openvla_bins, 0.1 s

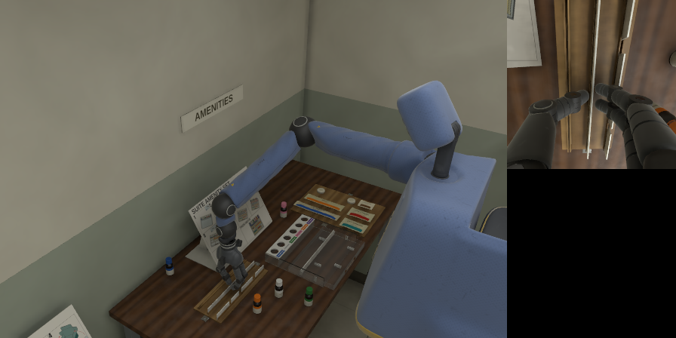R -85 446 1839, 6 88 48, 83 22 -51, 10, tips 0 -16 177, 15 15 179, -15 17 178. Base. Camera 1365, 0 -86 -52

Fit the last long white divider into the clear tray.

128 129 128 128 128 128 1 128 129 128 128 127 128 128 127 128 128 128 128
